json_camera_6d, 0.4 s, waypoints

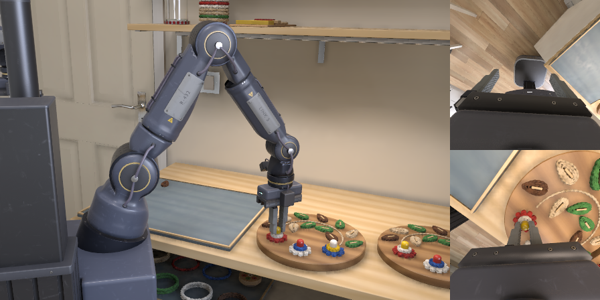R 139 205 1181, -2 96 28, 89 -11 45, 17. L -598 -89 1298, -2 96 28, 97 -5 22, 110. Base. Camera 582, 2 -96 -28
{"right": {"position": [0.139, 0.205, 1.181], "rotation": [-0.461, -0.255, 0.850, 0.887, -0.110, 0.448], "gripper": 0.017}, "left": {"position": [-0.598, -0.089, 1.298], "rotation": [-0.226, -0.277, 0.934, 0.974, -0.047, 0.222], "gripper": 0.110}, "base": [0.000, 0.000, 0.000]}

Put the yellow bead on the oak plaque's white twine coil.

{"right": {"position": [0.139, 0.202, 1.181], "rotation": [-0.461, -0.261, 0.848, 0.887, -0.114, 0.447], "gripper": 0.032}, "left": {"position": [-0.597, -0.089, 1.298], "rotation": [-0.226, -0.277, 0.934, 0.974, -0.048, 0.221], "gripper": 0.110}, "base": [0.000, 0.000, 0.000]}
